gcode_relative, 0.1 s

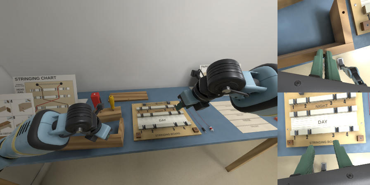R 443 -240 252, 42 6 -90, 14 -99 0, 40. L 426 124 118, 28 -15 -95, -47 -88 0, 6. Base. Camera 157 -9 546, 82 -8 -57, -10 -99 0

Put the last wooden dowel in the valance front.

T2 G91 G1 X0.2 Y0.3 Z4.6 A0.0 B0.0 C0.0 S0.0
